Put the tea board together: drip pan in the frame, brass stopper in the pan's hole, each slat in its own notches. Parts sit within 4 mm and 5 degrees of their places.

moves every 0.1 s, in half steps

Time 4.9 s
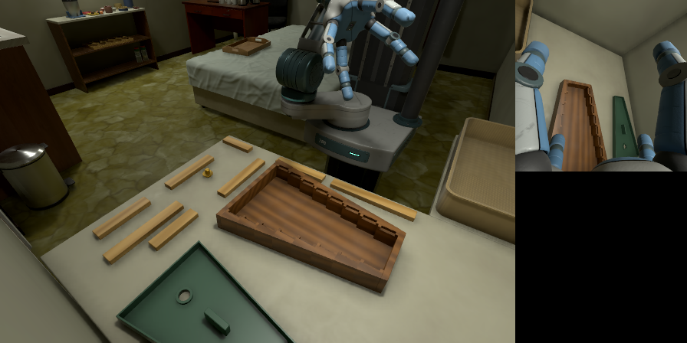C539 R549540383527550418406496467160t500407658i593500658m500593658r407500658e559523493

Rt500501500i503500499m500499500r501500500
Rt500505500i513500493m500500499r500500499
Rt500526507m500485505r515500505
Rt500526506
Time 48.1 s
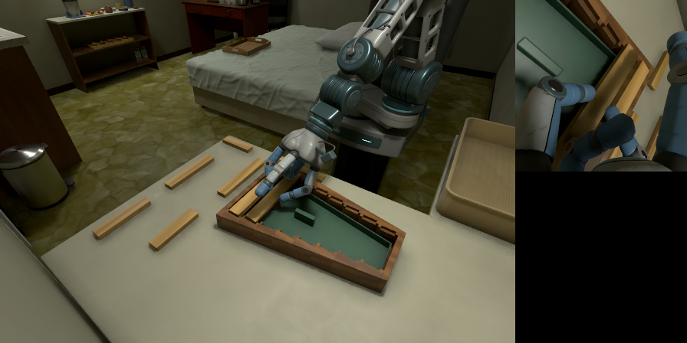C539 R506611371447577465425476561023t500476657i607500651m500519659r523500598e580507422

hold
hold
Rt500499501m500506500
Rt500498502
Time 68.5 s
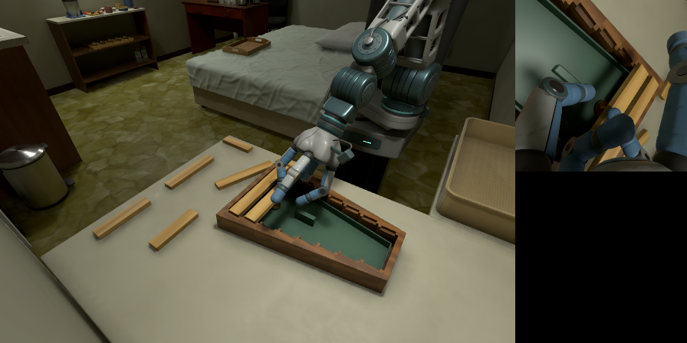C539 R515608365454582466422482559029t500476658i607500651m500524658r523500598e585507423

R491466512501506496500
R476466536502510492500
R460476559503516488500
R449492573501518486500
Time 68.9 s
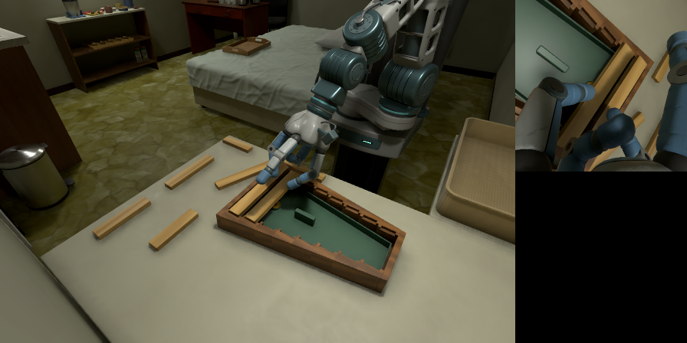C539 R509602374457585470426486566029t500476658i607500651m500524658r523500598e586505427

R448508576501520486500
R446518578501520486500
R446522578502520484500
R446526578502520484500
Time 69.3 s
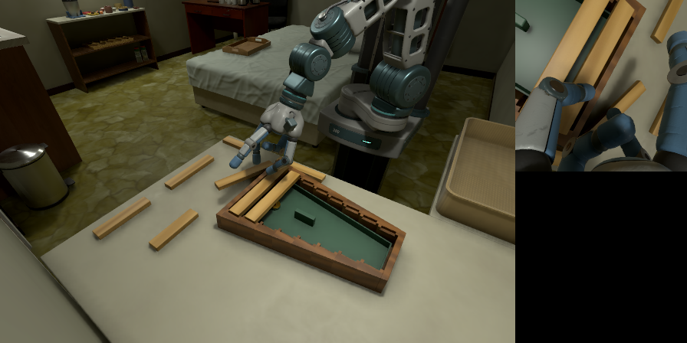C539 R497606391463590477436493576029t500476658i607500651m500524658r523500598e578505429

R448528574499518485500
R455534562499516487500
R463540545498516489500
R476538523500512492500
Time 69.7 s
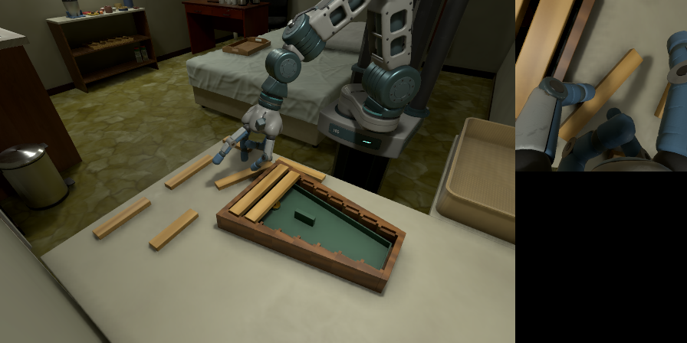C539 R488613403469593480445499584029t500476658i607500651m500524658r523500598e564507429

R488530508e473514494
R496516501500502498500e489510495
hold
hold
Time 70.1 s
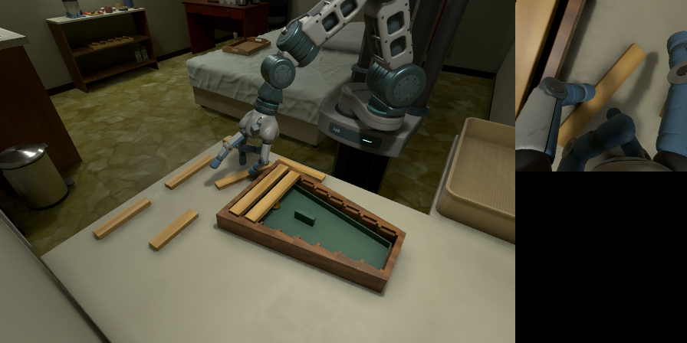C539 R487617404470593481447500585029t500476658i607500651m500524658r523500598e560509429

hold
hold
hold
R495510495
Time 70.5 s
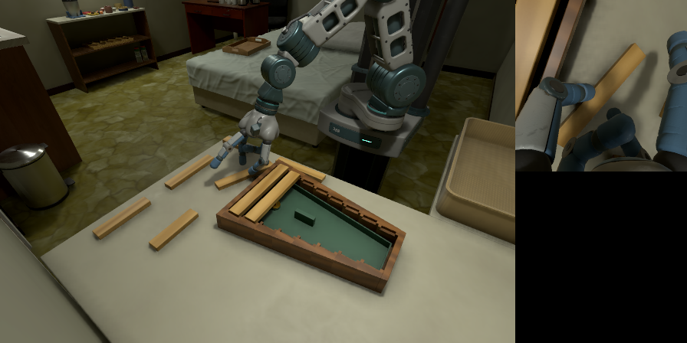C539 R487617404470593481447500585029t500476658i607500651m500524658r523500598e561509429

R490520490502500498500
R492524492
R497522497500500498500
R500512502500500498500
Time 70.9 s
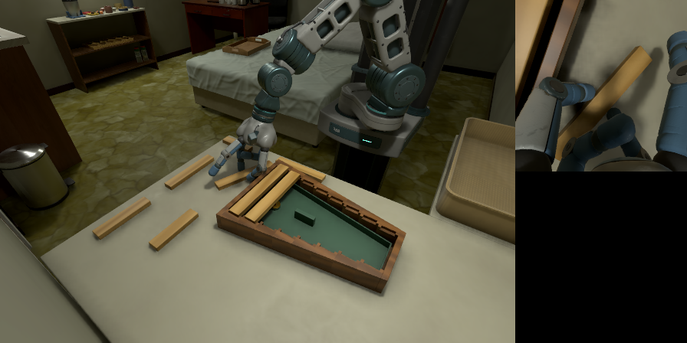C539 R486621402471594482447500585029t500476658i607500651m500524658r523500598e556511427

hold
hold
hold
hold
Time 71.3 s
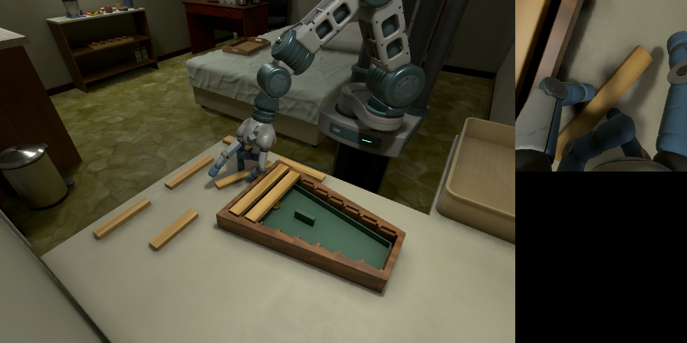C539 R486621403472594482447500585029t500476658i607500651m500524658r523500598e556511427

hold
R500498500
hold
hold
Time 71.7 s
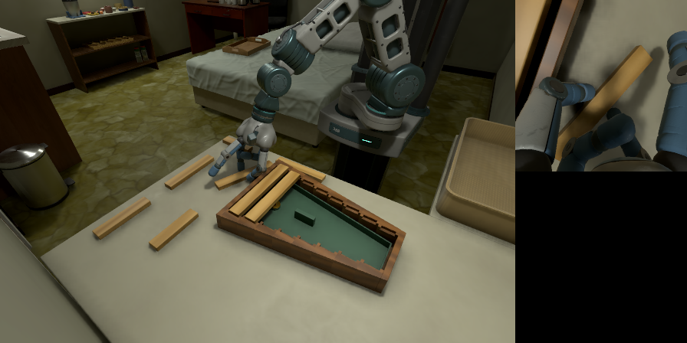C539 R486621403471594482447500585029t500476658i607500651m500524658r523500598e556511427

hold
R500502498
R503502497
hold
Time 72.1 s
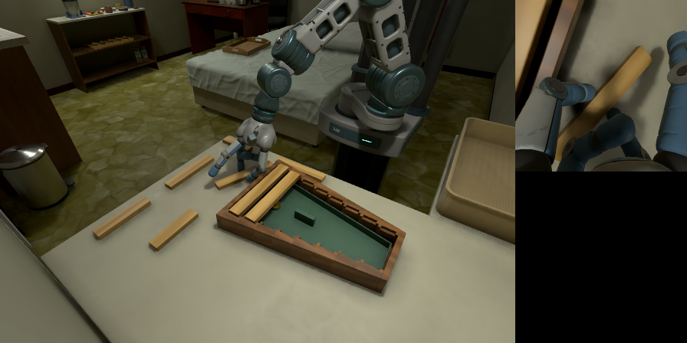C539 R486621402471594482447500585028t500477658i607500651m500524658r523500598e556511427

Rt500499500
Rt500497499
Rt500496499
Rt500499500m500494500
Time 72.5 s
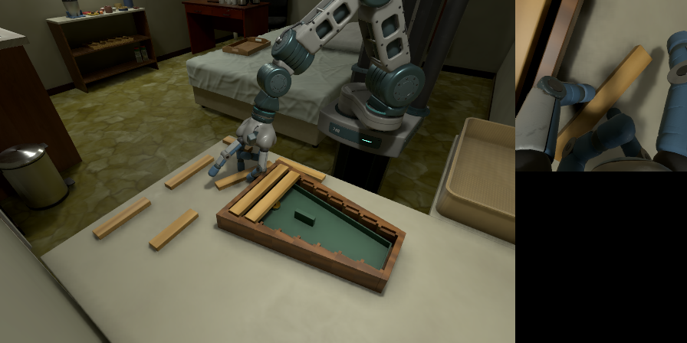C539 R486621402472594482447500585029t500476656i607500651m500524658r523500598e556511427

Rt500501502
Rt500503503
Rt500504503m500494499
R500502500t500505501m500491498
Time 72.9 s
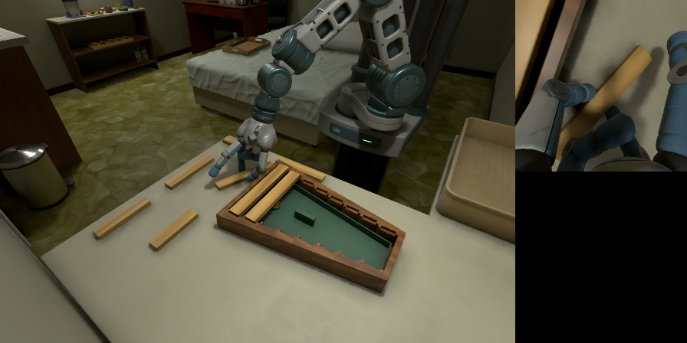C539 R487621402472594482447500584025t500478660i607500651m500521659r523500598e556511427

Rt500505499m500490497
Rt500504496m500487495
Rt500500496
Rt500496497
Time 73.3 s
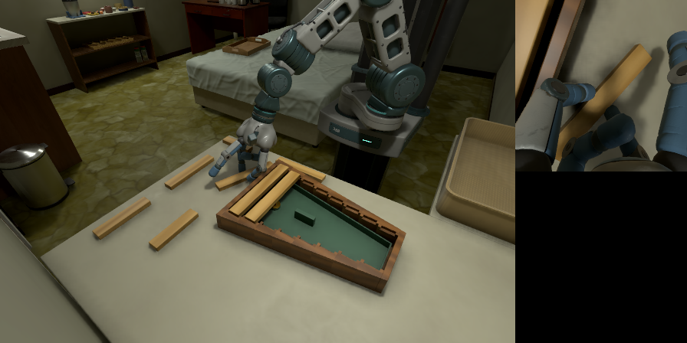C539 R486621402471594482447500585024t500476658i607500651m500518659r523500598e556511427

Rt500498496m500490495
Rt500502496m500492496
Rt500507497m500496497
Rt500511498m500498497
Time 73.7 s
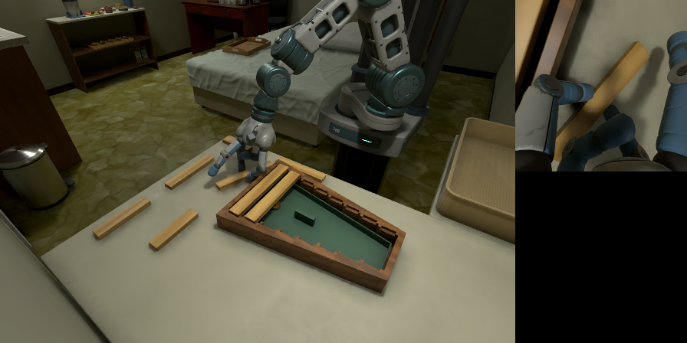C539 R486621403472594482447501585024t500475656i607500651m500518658r523500598e556511427

Rt500509502m500499498
R502500498
hold
R500496500t500499499m500493499
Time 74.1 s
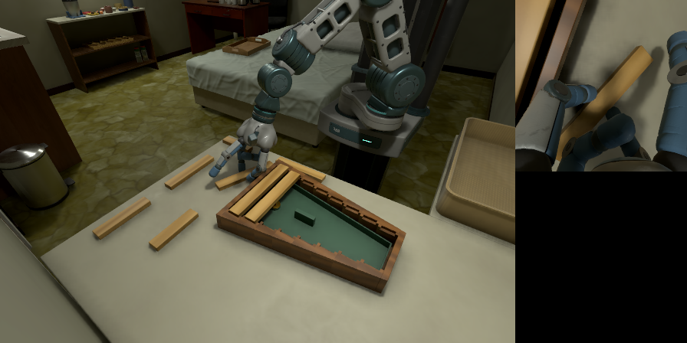C539 R487621402472594482446500584024t500479659i607500651m500522658r523500598e556511427

R498492502t500497497m500492498
R498486500t500494497
R500482500t500497496m500490497
R500486500t500501497m500490496
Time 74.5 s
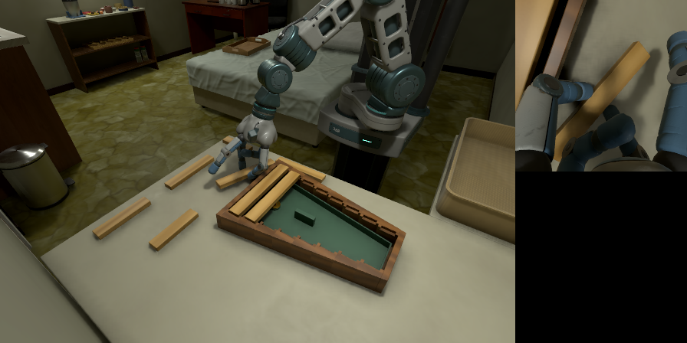C539 R486618402471594482447500585025t500472656i607500651m500516658r523500598e558510427

Rt500507499
hold
Rt500508502m500503500
R500496500t500508502m500505500
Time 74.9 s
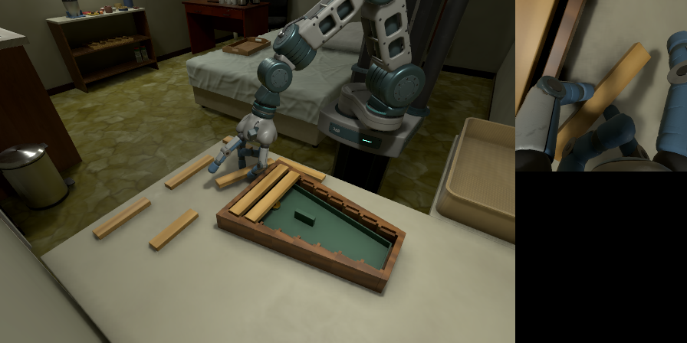C539 R486618402472594482447500585025t500475658i607500651m500519658r523500598e558510427

R500480500502498500500t500508502m500505499
R503462495503494503500t500509500m500501498
R515444481505490503500t500507498m500495497
R526434465507486506500t500504495m500489497
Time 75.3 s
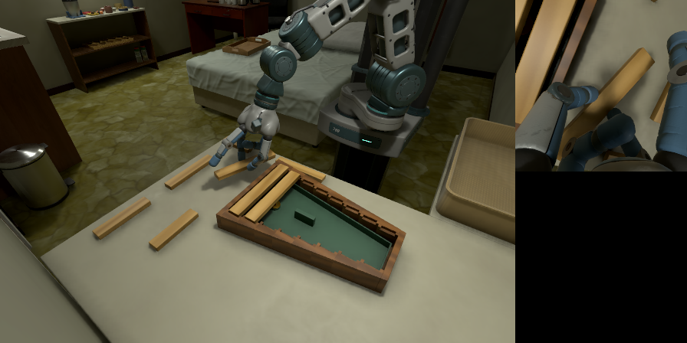C539 R488609399470594483442496581024t500482659i607500651m500525658r523500598e563508428

R541446448509482506500
R552466432511482507500
R556484423510482508500
R559494419510482508500t500497501
